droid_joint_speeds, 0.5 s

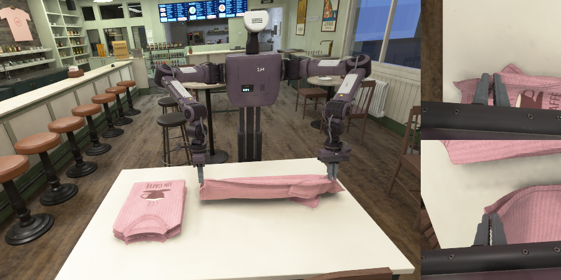R joints 103 45 -124 91 -55 0 42, 569 -267 179, 22 2 -98, -97 -6 -22, 3. L joints 100 51 -124 96 -55 -6 -42, 536 287 153, 22 1 -98, 6 -100 0, 7. Torso joints 832. Base. Camera 1413 -145 752, -91 -8 -42, -5 100 -7

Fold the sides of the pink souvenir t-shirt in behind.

[-0.13, -0.13, 0.00, -0.24, 0.08, 0.03, -0.06, 0.95, -0.11, -0.11, 0.00, -0.19, 0.09, 0.03, -0.05, 0.93, 0.000, 0.000, 0.000, 0.000]
